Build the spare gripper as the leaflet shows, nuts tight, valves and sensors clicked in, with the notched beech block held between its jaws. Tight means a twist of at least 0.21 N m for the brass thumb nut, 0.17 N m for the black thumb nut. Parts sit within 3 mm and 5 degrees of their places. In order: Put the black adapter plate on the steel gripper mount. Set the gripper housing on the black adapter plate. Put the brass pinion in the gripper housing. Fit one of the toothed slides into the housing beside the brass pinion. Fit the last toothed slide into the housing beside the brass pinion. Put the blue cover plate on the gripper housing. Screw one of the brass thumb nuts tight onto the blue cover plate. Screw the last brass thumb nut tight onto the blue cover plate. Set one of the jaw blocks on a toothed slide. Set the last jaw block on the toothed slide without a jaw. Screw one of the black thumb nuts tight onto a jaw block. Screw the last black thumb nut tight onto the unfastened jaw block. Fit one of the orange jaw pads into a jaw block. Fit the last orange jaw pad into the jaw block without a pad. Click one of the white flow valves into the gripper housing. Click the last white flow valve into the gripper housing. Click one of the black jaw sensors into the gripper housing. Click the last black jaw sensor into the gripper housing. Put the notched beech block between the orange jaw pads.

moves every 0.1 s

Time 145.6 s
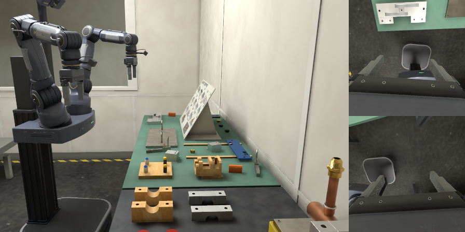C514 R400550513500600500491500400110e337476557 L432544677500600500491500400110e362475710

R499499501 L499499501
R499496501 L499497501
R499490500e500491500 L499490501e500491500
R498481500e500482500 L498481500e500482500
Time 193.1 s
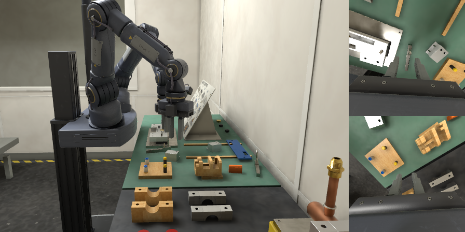C514 R499574471500600501589500455023e438470495 L487588543500600500527500404037e463481601

R504499471499504500500 L497501490
R502505484
R500505493
hold
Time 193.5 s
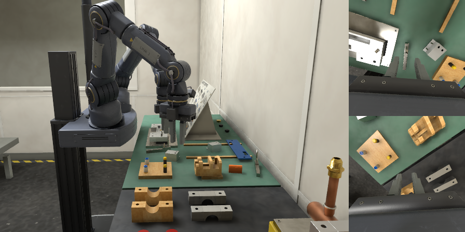C514 R500575464500600501588500452023e440473492 L487589541500600500526500403037e464483599

hold
hold
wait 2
R500499503 L499499502
hold
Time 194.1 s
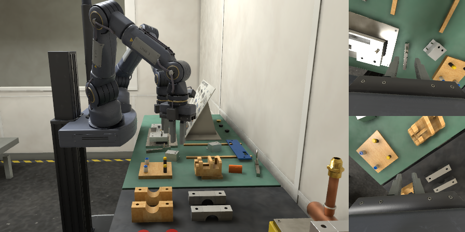C514 R500575465500600500588500452023e440473492 L487588541500600500526500403037e464483599

hold
hold
L499509501
L499520502500501500500
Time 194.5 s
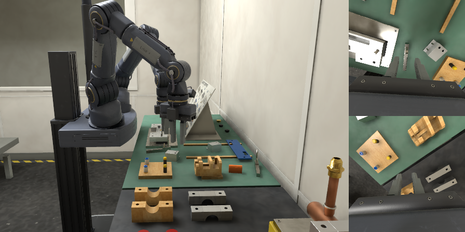C514 R500575465500600500588500452023e440473492 L487591541500600500526500403037e464483599

L499526502
L499527501
L499526501
L499525501
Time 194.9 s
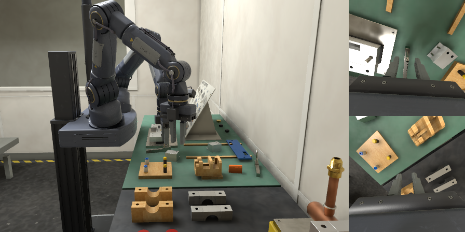C514 R500575465500600500588500452023e440473492 L487602541500600500525500403037e466488595

L499522501
L499517501
L499510501
hold
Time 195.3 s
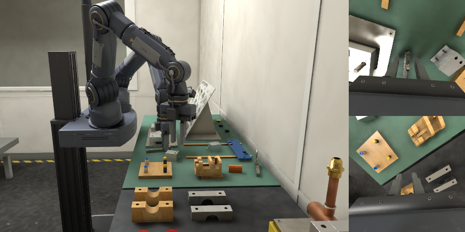C514 R500575465500600500588500452023e440473492 L487608541500600500525500403037e468493592

hold
hold
L499499501500500500463
hold
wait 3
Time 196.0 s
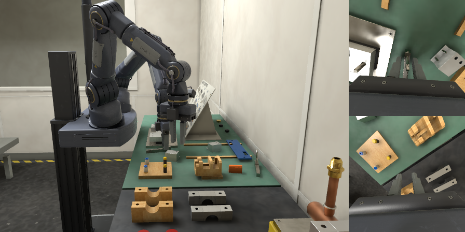C514 R500575465500600500588500452023e440473492 L487608541500600500525500403018e468493592

hold
hold
hold
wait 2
L499488501
